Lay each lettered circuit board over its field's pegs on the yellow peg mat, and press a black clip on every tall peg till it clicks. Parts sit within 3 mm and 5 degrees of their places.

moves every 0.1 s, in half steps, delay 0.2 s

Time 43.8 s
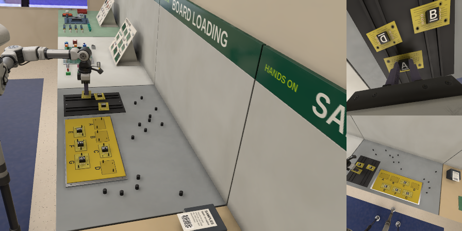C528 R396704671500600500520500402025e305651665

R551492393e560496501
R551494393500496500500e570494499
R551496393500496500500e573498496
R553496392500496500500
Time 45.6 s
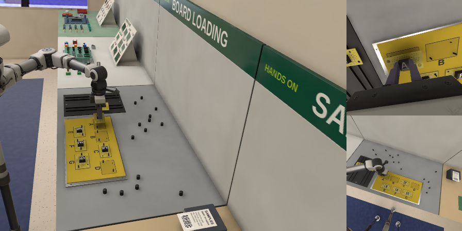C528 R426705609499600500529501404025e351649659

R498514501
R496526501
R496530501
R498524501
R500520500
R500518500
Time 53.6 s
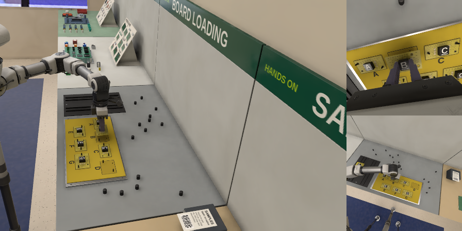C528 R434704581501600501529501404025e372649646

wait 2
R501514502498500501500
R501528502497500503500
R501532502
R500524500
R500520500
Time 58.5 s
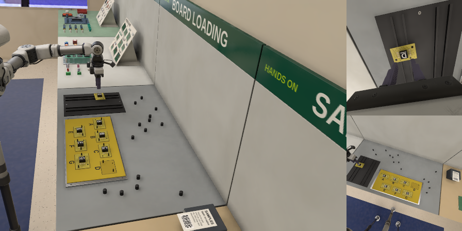C528 R409699687499600500534500406035e322649666

R504508500
R509518501
R510536503
R505548502
R503550501
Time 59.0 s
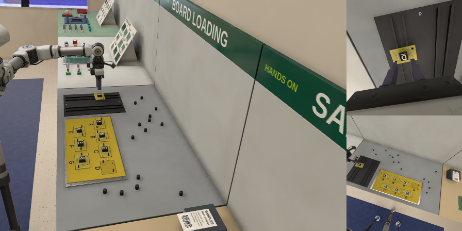C528 R410702687499600500534500406035e323650666

R503542501
R500532500
R500522500
hold
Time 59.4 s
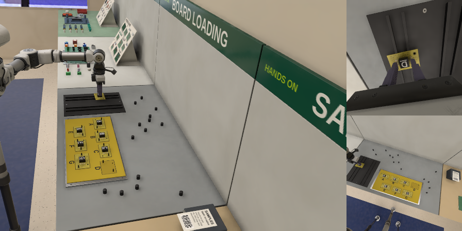C528 R411711687499600500534500406035e324654666

R500504500
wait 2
R498500501500500500465
hold
R500500500
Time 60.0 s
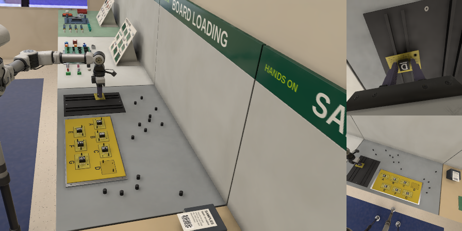C528 R411713687499600500534500406035e324656666

hold
hold
hold
R500490500
R500474500
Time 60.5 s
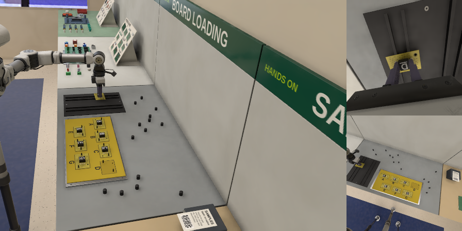C528 R411713687499600500534500406025e323656666

R502462484500508500500
R511458457500522500500
R519464426500538500500
R524472405500550500500e515494499
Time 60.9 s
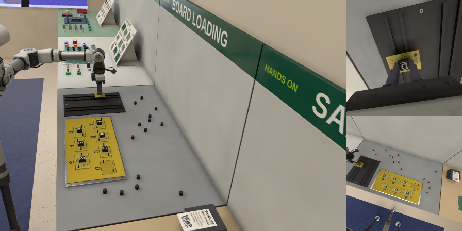C528 R411708685499600500530500405025e323653666

R526478394500556500500
R527482391500558500500
R527488391498560501500
R527490391498560501500
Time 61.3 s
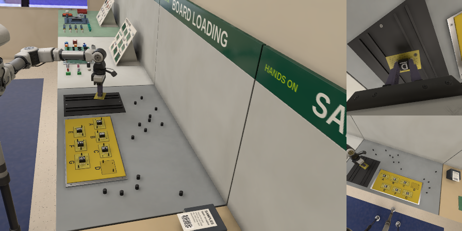C528 R416702666499600501495501400025e326651665

R526492389498560501500
R526492389500558500500
R526492389499558498500
R529494391497560499500
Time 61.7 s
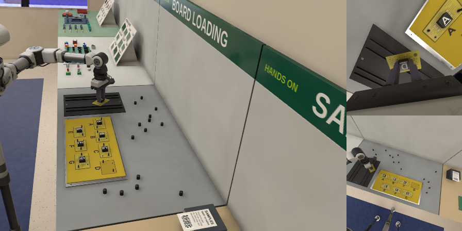C528 R421700643499600501454500411025e333650664

R529496391498560501500
R527496391500558500500
R526498389500558500500e572504470
R526498389500560500500
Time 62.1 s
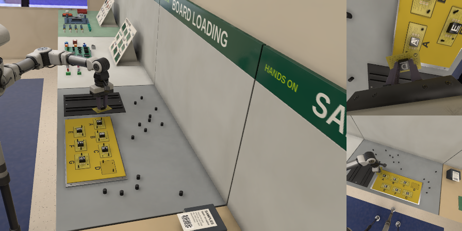C528 R427699621500600500422500438025e345649661

R526500389498560501500
R527498391498560501500
R527500391498558501500
R528500389499558498500
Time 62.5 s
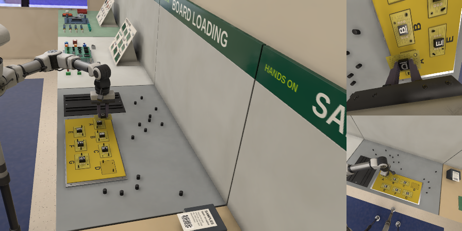C528 R433699598500600500403500476025e360649654

R528502389499558498500
R526500389500560500500
R527502391500560500500
R526502389499560498500
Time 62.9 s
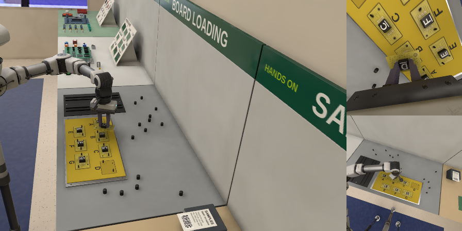C528 R438699576500600500402500517025e376649643

R526504389499558498500
R527506391500558500500
R527508391500558500500e554512411
R527508391498560501500e547510409
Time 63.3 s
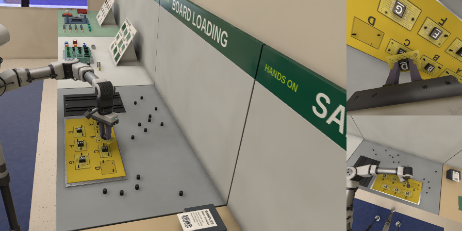C528 R444700553500600500417500556025e389648628

R523510397498560501500e538508415
R520512411499560498500
R517514432499552498500
R513518455500540500500
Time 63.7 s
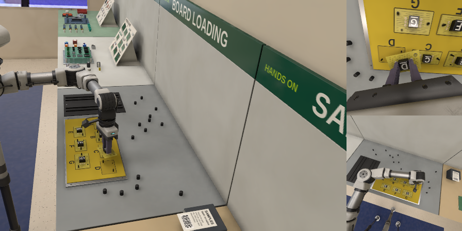C528 R449701532499600500448499586025e400650609

R507510474500524500500
hold
R499500498499502498500
hold
